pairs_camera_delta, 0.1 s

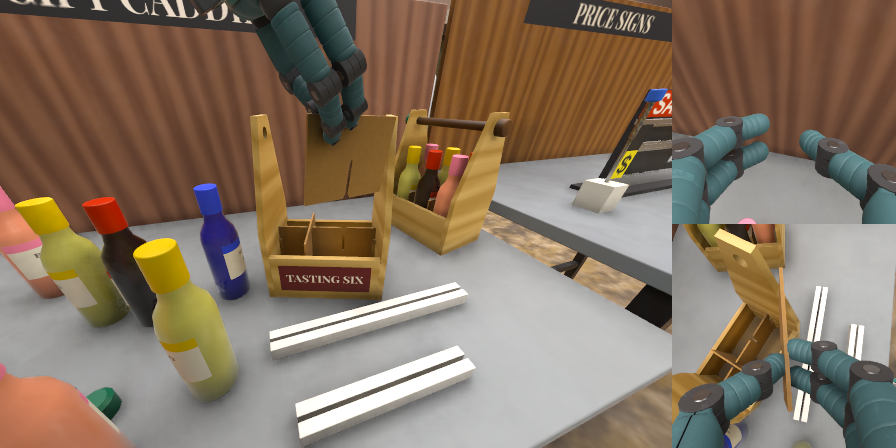R -3 -98 210, 43 58 69, 52 46 -72, 0, tips 0 -6 145, 12 9 146, -12 8 146. L -448 -197 260, -42 -3 90, 88 -23 41, 22, tips 0 20 145, 12 -19 147, -12 -19 146. Base. Head -22 29. Camera 283, 0 -88 -48

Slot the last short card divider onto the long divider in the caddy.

R: position x=+3 y=+5 z=+37 rotation rx=-1.0 ry=-11.1 rz=-9.5 thumb thumb_x=+0 thumb_y=+19 thumb_z=-10 index index_x=+0 index_y=-15 index_z=-7 middle middle_x=+0 middle_y=-16 middle_z=-8 | L: position x=+0 y=+0 z=+0 grip=-1 thumb thumb_x=+0 thumb_y=+0 thumb_z=+0 index index_x=+0 index_y=-1 index_z=+0 middle middle_x=+0 middle_y=+0 middle_z=+0
